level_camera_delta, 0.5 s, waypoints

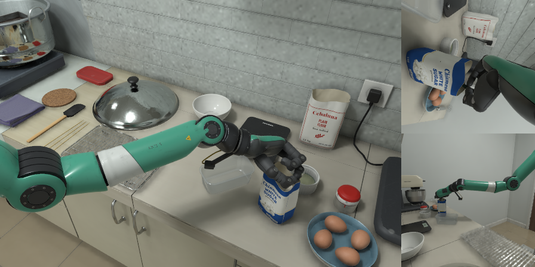R 251 594 553, 69 42 -59, 64 4 77, 0, tips 24 43 133, 28 67 135, 9 55 88. Camera 754, 0 63 78, 100 -1 0

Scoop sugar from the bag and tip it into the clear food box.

R502512499512500515501t501504498i500498499m500500500
